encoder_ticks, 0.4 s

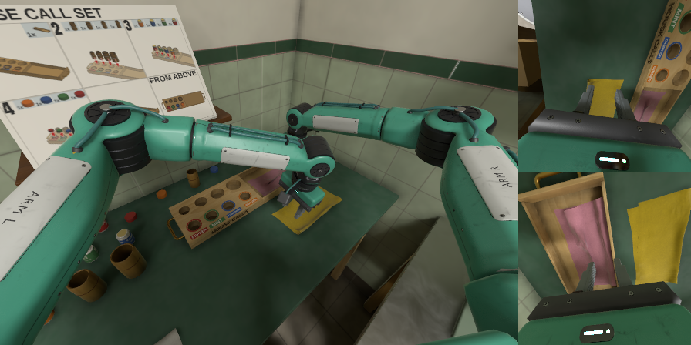R joints 98 30 -110 70 102 -73 -84, 739 -224 930, 5 4 -100, -85 -51 -6, 36. L joints 101 -7 -102 88 93 -83 35, 499 -161 960, 14 10 -98, 84 51 17, 40. Torso joints 615. Base. Head -8 40. Camera 141 -14 1415, 76 -11 -65, -14 -99 0
3166,2389,791,2844,3211,1212,1096,36,3199,1969,883,3048,3112,1105,2445,40,615,0,0,2048,1957,2503

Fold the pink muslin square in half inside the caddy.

3124,2284,787,2695,3237,1185,1052,36,3198,1968,882,3049,3111,1106,2447,40,616,0,0,2048,1957,2503
